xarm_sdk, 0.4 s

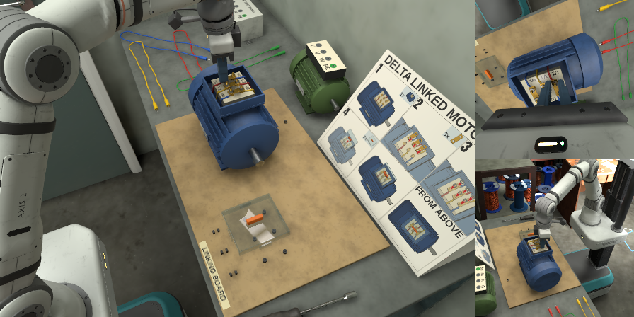R 575 324 242, 0 1 -100, 24 97 1, 14. Base. Camera 374 -309 754, 21 59 -78, 92 -39 -5
arm.set_servo_cartesian([575.5, 324.3, 241.8, 179.4, -0.1, 166.0])
arm.set_gripper_position(108)
base.move(0.0, 0.0, 0.0)

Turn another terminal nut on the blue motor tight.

arm.set_servo_cartesian([575.6, 324.5, 242.3, 179.5, -0.2, 165.6])
arm.set_gripper_position(0)
base.move(-0.1, 0.0, 0.0)
